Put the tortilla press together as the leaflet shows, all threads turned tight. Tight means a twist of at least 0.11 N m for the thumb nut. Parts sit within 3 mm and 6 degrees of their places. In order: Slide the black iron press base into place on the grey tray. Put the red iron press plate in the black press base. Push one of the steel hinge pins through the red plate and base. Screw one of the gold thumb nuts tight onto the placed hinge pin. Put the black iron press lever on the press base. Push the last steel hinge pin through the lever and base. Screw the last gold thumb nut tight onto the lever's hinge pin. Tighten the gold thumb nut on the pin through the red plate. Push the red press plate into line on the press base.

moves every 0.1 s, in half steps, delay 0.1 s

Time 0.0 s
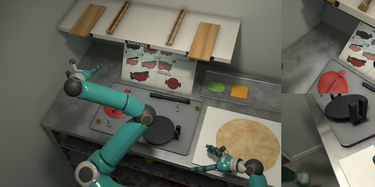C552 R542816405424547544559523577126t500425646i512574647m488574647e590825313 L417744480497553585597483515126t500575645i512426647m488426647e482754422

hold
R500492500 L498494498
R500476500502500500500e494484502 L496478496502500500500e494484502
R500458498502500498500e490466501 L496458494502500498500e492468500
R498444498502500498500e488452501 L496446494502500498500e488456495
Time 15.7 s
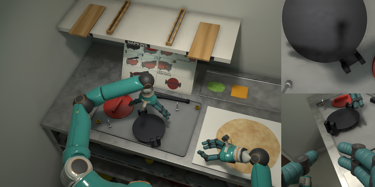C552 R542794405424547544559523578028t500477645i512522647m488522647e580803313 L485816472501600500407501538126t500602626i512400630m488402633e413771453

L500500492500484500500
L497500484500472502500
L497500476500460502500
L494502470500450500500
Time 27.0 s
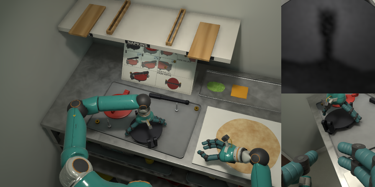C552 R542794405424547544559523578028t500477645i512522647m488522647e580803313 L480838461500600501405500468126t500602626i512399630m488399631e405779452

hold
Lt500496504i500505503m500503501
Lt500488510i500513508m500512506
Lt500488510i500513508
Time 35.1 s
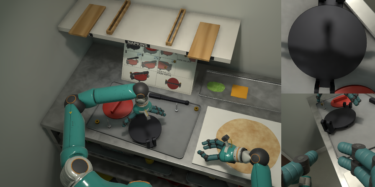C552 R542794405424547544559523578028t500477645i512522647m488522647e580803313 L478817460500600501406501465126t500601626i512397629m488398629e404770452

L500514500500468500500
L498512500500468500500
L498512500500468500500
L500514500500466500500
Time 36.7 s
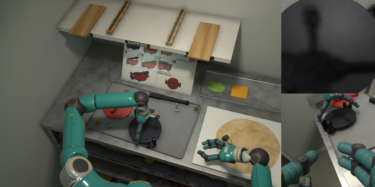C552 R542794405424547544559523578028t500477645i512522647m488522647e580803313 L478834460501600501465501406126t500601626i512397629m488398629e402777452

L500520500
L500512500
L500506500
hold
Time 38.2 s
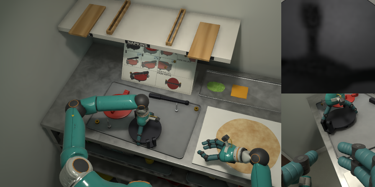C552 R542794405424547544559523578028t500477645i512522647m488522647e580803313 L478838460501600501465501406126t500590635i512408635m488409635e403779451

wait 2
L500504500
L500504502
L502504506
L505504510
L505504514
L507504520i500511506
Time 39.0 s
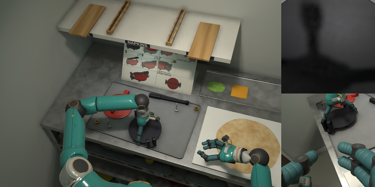C552 R542794404424547544559523578028t500477645i512522647m488522647e580803313 L478838461501600501465501406126t500591634i512410636m488411636e403779451

L509504525e512494503
L510502529i500509505m500513506
L512502533498500500500
L512504533498502500500
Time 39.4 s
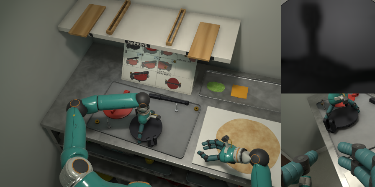C552 R542794404424547544559523578028t500477645i512522647m488522647e580803313 L480838465501600501464502407126t500592633i512411637m488412637e405778452

L512504531498508500500t500476512i500508504m500512506
L510502527498514500500
L507502524498520500500
L505504518498526500500
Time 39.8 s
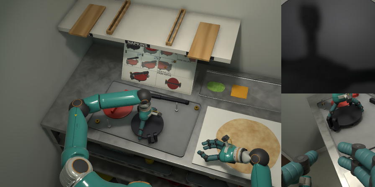C552 R542794405424547544559522578028t500477645i512522647m488522647e580803313 L481838469501600501456501410126t500592634i512411636m488412637e407778452

L505504512500530500500t500475512i500507504
L504504508500532500500
L504504504500534500500
L504504502500536498500
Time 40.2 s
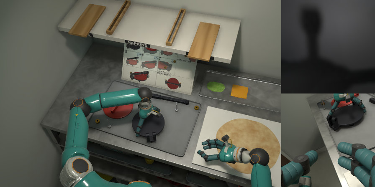C552 R542794405424547544559523578028t500477645i512522647m488522647e580803313 L482837471501600500440500420126t500590635i512409635m488411636e408778452

L502506500502536498500
L502506500502536498500i500511506
L500504500502536498500
L500504500502536498500
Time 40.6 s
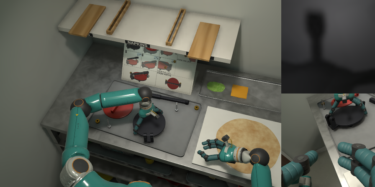C552 R542794405424547544559523578028t500477645i512522647m488522647e580803313 L482838471501600500424501434126t500589636i512408635m488410636e408778452

L500504500500534500500
L500504500500530500500
L500504498502526498500
L500504498502520498500t500480509i500514507m500515507
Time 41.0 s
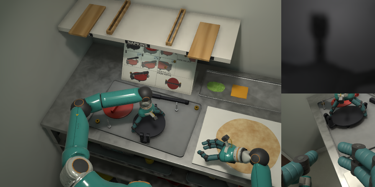C552 R542794405424547544559523578028t500477645i512522647m488522647e580803313 L482838471501600500415500448126t500589636i512407634m488410636e408779452

hold
L500504500
hold
hold
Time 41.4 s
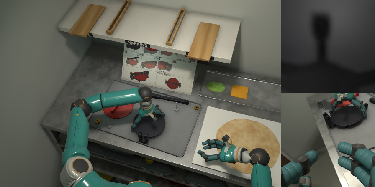C552 R542794405424547544559523578028t500477645i512522647m488522647e580803313 L482838470500600500412500452126t500589636i512408634m488411636e409779452

L496504502
L494504504
L490504509
L485504513
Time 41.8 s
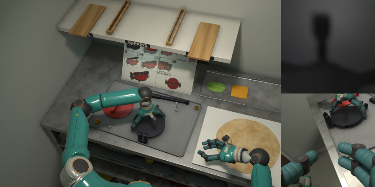C552 R542794405424547544559523578028t500477645i512522647m488522647e580803313 L482838471500600500412500453126t500589636i512408634m488411636e408778452

L481504515
L479504517i500515508
L479504517
L481504517
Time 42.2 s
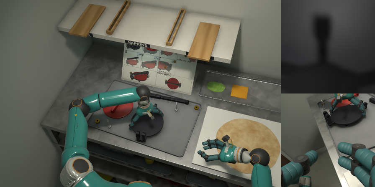C552 R542794405424547544559523578028t500477645i512522647m488522647e580803313 L479838473500600500412500453126t500589636i512408634m488411636e406778452

L485504513
L489504511t500481508
L490504509
hold
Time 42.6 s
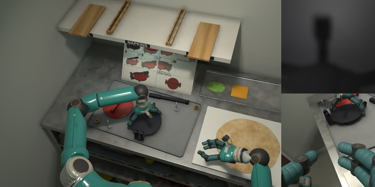C552 R542794405424547544559523578028t500477645i512522647m488522647e580803313 L477838475500600500412500453126t500588636i512408634m488411636e405778452

hold
hold
Lt500486507i500512507m500511506
Lt500496502i500504502m500504502
Lt500501500i500499500m500499500
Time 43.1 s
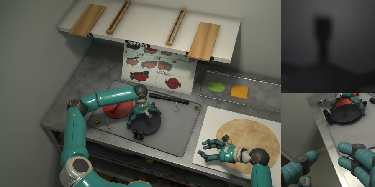C552 R542794405424547544559523578028t500477645i512522647m488522647e580803313 L477838475501600500412501453126t500589635i512408634m488410636e404778452

Lt500502499i500497499m500497499
Lt500502498i500496498m500496498
L500502500t500503497i500495498m500495498
Lt500509492i500493495m500491494
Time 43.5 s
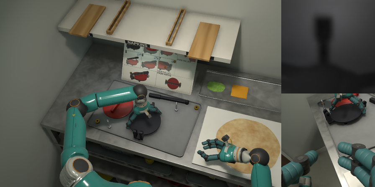C552 R542794405424547544559523578028t500477645i512522647m488522647e580803313 L476838475501600500412501453126t500592633i512403632m488406634e404778452

Lt500509493m500492495
Li500497497
hold
Lt500502499
L500496500t500501499
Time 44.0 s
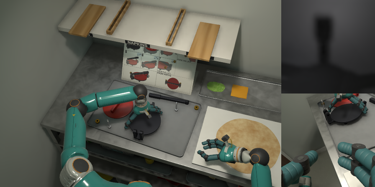C552 R542794405424547544559523578028t500477645i512522647m488522647e580803313 L476838475501600500412501453126t500601626i512400630m488398629e404778452

L500490500
L500478500e500484500
L500468500e500478500
L500456500
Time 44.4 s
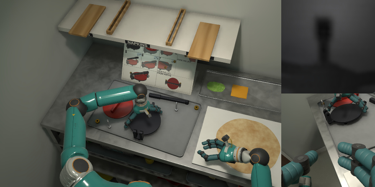C552 R542794405424547544559522578028t500477645i512522647m488522647e580803313 L476834475501600500412501453126t500602626i512400630m488398629e404775452

L500448500
L500438500
L500436500
L500450500
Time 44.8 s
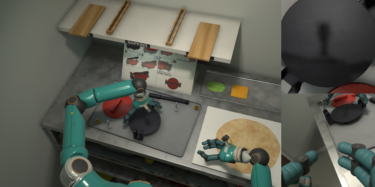C552 R542794405424547544559523578028t500477645i512522647m488522647e580803313 L476822475501600500412501453126t500602626i512400630m488398629e404770452

L500468502
L500486500
L500496500
hold
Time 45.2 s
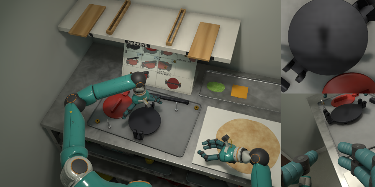C552 R542794405424547544559523578028t500477645i512522647m488522647e580803313 L476816475501600500412501453126t500602626i512400630m488398629e404768452

hold
Li500498499
Lt500497504i500502502m500504503
Lt500488510i500511508m500512509
Lt500479517i500522515m500522515
Lt500477516i500524515m500524515
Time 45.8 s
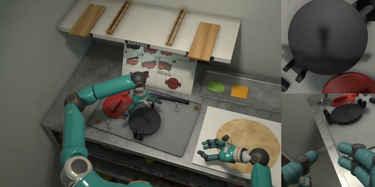C552 R542794405424547544559523578028t500477645i512522647m488522647e580803313 L476816475501600500412501453126t500592634i512408636m488407636e405768452

Lt500483511i500518510m500519510
Lm500511505
Lt500496502
hold
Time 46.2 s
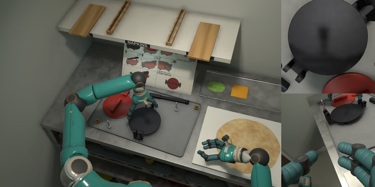C552 R542794405424547544559523578028t500477645i512522647m488522647e580803313 L476816475501600500412501453126t500576645i512425646m488426646e405768452

L498500500500502500500t500495501i500505501m500506501
L492502504502506500500t500488500i500513500m500513500
L483506511506514500500i500513500m500513500
L469510522510524497500t500490499i500511499m500511499
L456512531516534495500t500493500i500511500m500511500
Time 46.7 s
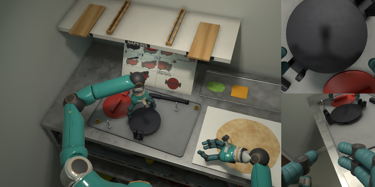C552 R542794405424547544559523578028t500477645i512522647m488522647e580803313 L474817477501600503408503460109t500564646i512438647m488438647e400768451

L444516535520544497500t500494500i500512500m500512500
L436518540522548497500t500494500i500513500m500513500
L432518542524550497500t500494500i500512500m500512500
L432518542524552499500t500493500i500512500m500512500e426476468
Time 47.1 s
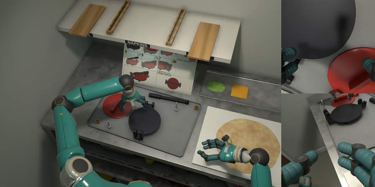C552 R542794405424547544559523578028t500477645i512522647m488522647e580803313 L461821486507598517401509493088t500557646i512451646m488452646e385766447

L432518540524552501500t500492500i500512500m500512500
L434518538526550500500t500491500i500512500m500512500
L440512536524544501500t500490500i500512500m500512500
L448512531520536501500t500490500i500512500m500512500
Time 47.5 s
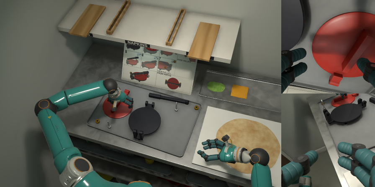C552 R542794405424547544559523578028t500477645i512522647m488522647e580803313 L446824495516594531406505533066t500548646i512465647m488465647e371760439

L465510522514526501500t500491500i500511500m500510500
L479506513510518501500t500489500i500505500m500505500
L488502507t500488500i500504500m500504500
Lt500488500m500502500
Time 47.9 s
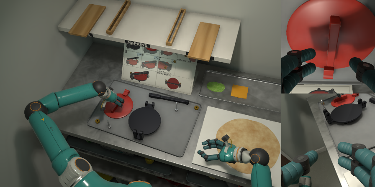C552 R542794405424547544559523578028t500477645i512522647m488522647e580803313 L439826499521590537413500549044t500536646i512475647m488475647e367757435

L500500500t500498499i500503500m500503500
Lt500491497i500508498m500508498
L502502500t500494500i500503500m500503500
L502508502t500496500
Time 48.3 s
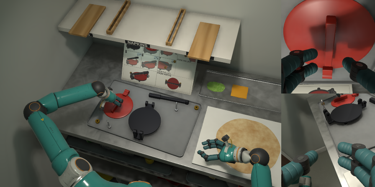C552 R542794405424547544559523578028t500477645i512522647m488522647e580803313 L439826499521590537413500549029t500527645i512480646m488480646e367758435

L502514504t500497501
L504522508t500498500i500502500m500502500
L507528510t500493498i500506498m500506498
L507528510t500499500i500501500m500501500
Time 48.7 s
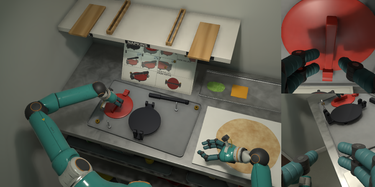C552 R542794405424547544559523578028t500477645i512522647m488522647e580803313 L440830501521590537413500549024t500522645i512481646m488481646e368760437

L504522508i500498501m500498501
L502514506502500500500t500502501m500496501
L500506504
Li500499500
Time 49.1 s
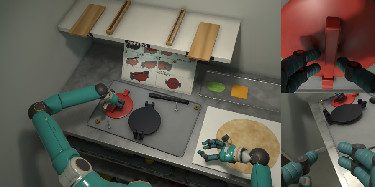C552 R542794405424547544559523578028t500477645i512522647m488522647e580803313 L441834502521590538413500549023t500521645i512481647m488481647e369762438

hold
Lt500497500i500504500m500504500
L500502500t500496500i500505500
Lt500496500m500505500
Lt500496500i500505500m500505500
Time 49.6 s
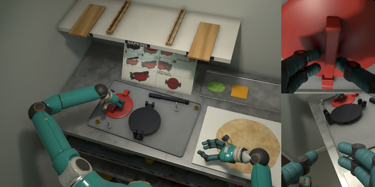C552 R542794405424547544559523578028t500477645i512522647m488522647e580803313 L441834502521590538413500549017t500518645i512484646m488483646e369763438

Lt500496500i500505500m500505500
Lt500501500m500505500
Li500505500m500505500
Li500505500m500505500
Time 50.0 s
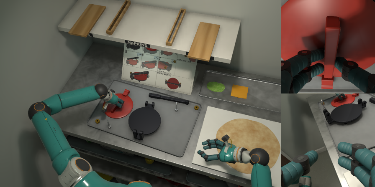C552 R542794405424547544559523578028t500477645i512522647m488522647e580803313 L441834502521590538413500549013t500518646i512488646m488488647e369763438

Li500505500m500499500
Lt500499500i500501500m500501500
Lt500490496i500505497m500507497
Lt500481492i500511494m500514494
Lt500476489i500516492m500518492
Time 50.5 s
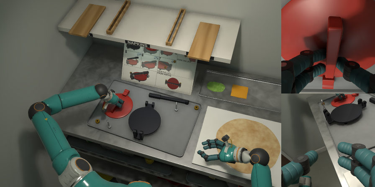C552 R542794405424547544559523578028t500477645i512522647m488522647e580803313 L441834502521590538413500549009t500517645i512491646m488491646e369763438

Lt500480491i500514494m500515493
L500498500t500485494i500510496m500511495
L502496500
L502492502m500512495
L502480502
L502468500t500483493i500513495m500514494
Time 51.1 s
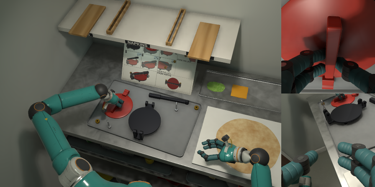C552 R542794405424547544559523578028t500477645i512522647m488522647e580803313 L441834502521590537413500549009t500516645i512490646m488491646e369762438

L502454500t500481491i500515493m500516492
L500456498t500482491i500517492m500513493
L498472500t500488494i500512495m500510496
L498482500i500510496
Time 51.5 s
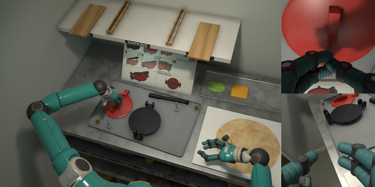C552 R542794405424547544559523578028t500477645i512522647m488522647e580803313 L441825502521590538413500549000t500505640i512499643m488500642e369759437

Lt500505505i500497504m500496504
L500498500
Lt500503504i500497503
L500500500t500504502i500492501m500492501
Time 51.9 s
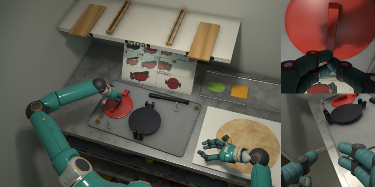C552 R542794405424547544559523578028t500477645i512522647m488522647e580803313 L441823502521590538413500549000t500509644i512497646m488497646e369759437

Lt500511501i500484501m500484501
Lt500514500i500482500m500482500
Lt500512500i500485500
Lm500492500
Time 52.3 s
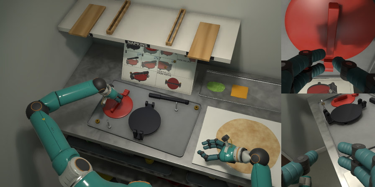C552 R542794405424547544559523578028t500477645i512522647m488522647e580803313 L441823502521590538413500549020t500520646i512483647m488483646e368759437

Li500496500
hold
hold
L498504496498500502500t500498500i500501500m500501500
L496510494494500504500t500494498i500504499m500504499
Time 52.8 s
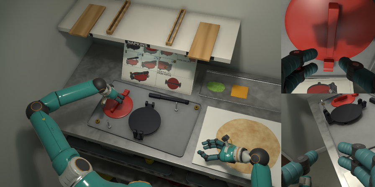C552 R542794405424547544559523578028t500477645i512522647m488522647e580803313 L441823502521590538413500549029t500524646i512477647m488478646e369759437

L494520494492500504500t500497500i500503500m500502500
L496528496490500505500t500494498i500504499m500504499
L500534500t500501500i500499500m500499500
L502534508t500501500i500500501m500500501
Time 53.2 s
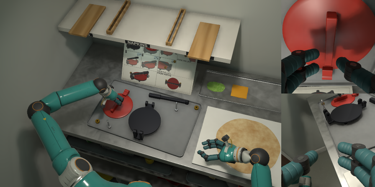C552 R542794405424547544559523578028t500477645i512522647m488522647e580803313 L440828501518593532413500549021t500519645i512480646m488481646e370762438

L505530510t500503501i500499501m500499501
L504522506
L502514504500498500500
L502508504
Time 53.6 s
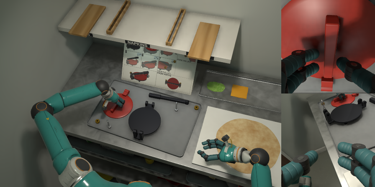C552 R542794405424547544559523578028t500477645i512522647m488522647e580803313 L441834503518593532413500549024t500521645i512479647m488480647e372764440

hold
hold
Lt500496500i500504500m500504500
Lm500505500
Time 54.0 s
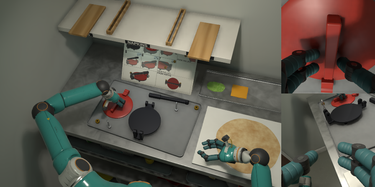C552 R542794405424547544559523578028t500477645i512522647m488522647e580803313 L441834503518593532413500549023t500521645i512481646m488480647e372765440

Lt500495500i500504500m500505500
Lt500495500i500504500m500505500
Lt500501500i500504500m500505500
Lt500501500m500505500
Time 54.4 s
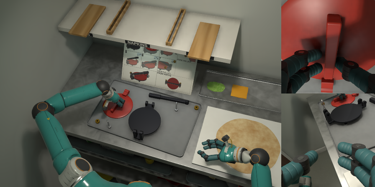C552 R542794405424547544559523578028t500477645i512522647m488522647e580803313 L441834503518593532413500548014t500517646i512484646m488486647e372765440

Li500504501m500506500
Li500504501m500506500
Lm500501500
Li500505500
Li500506500
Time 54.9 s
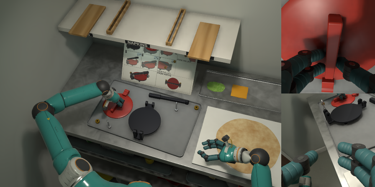C552 R542794405424547544559523578028t500477645i512522647m488522647e580803313 L441834503518593532413500549013t500519646i512488647m488489648e372765440

Lm500500499
Lt500495498i500503499m500505498
Lt500486494i500509495m500512495
Lt500478490i500515492m500517492
Lt500477489i500517491m500518491
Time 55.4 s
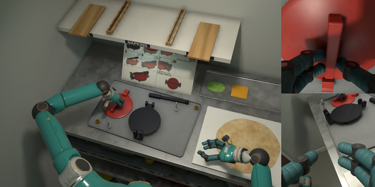C552 R542794405424547544559523578028t500477645i512522647m488522647e580803313 L441834503518593532413500549009t500517645i512491646m488491646e372765440

Li500517492
Lm500518492
hold
L496502500t500479490
L496500500
L496496500
L496492500
L498480500
L498468500
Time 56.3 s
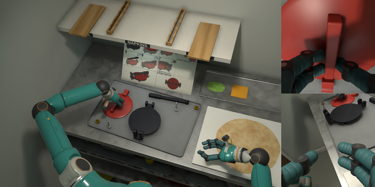C552 R542794405424547544559523578028t500477645i512522647m488522647e580803313 L441834503517593531413500549008t500516645i512491646m488491646e372765440

L502452502
L502444500
L502446498
L500462498
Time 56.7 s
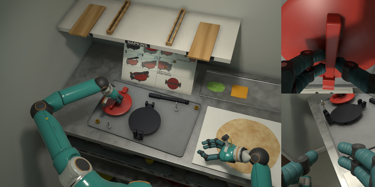C552 R542794405424547544559522578028t500477645i512522647m488522647e580803313 L441825503517593532412500548008t500516645i512491646m488491647e371761439

L500480498
hold
L500492498
hold
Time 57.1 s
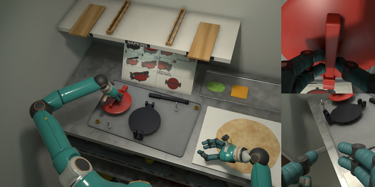C552 R542794405424547544559523578028t500477645i512522647m488522647e580803313 L441823503517593532412500548008t500516645i512491646m488491647e371761439

hold
hold
L508490492
L519486483500498502500
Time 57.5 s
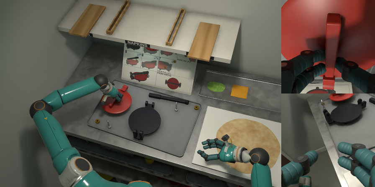C552 R542794405424547544559523578028t500477645i512522647m488522647e580803313 L441823503517593532412500548008t500516645i512491646m488491647e371761439

L534478470500496502500
L546474459498494500500
L557472449498494500500m500519490
L565472442500492500500
